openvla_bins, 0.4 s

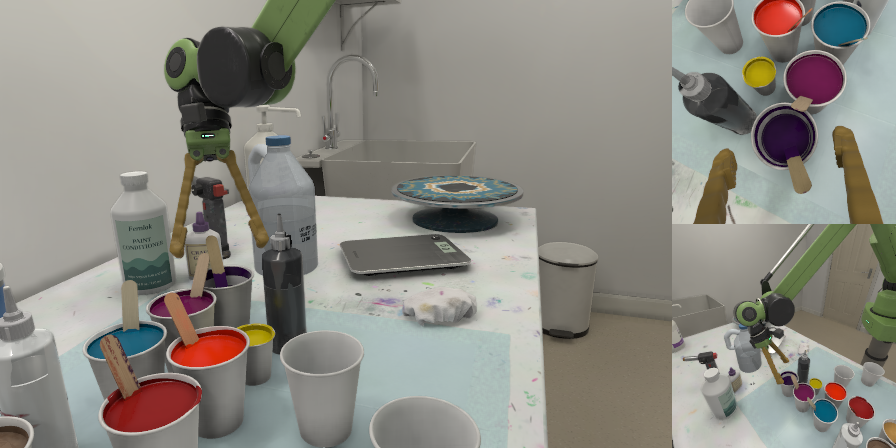R -157 28 668, 15 97 -17, -96 11 -25, 96. Camera 340, -3 -96 -29

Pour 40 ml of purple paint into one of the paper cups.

133 166 123 128 128 128 255
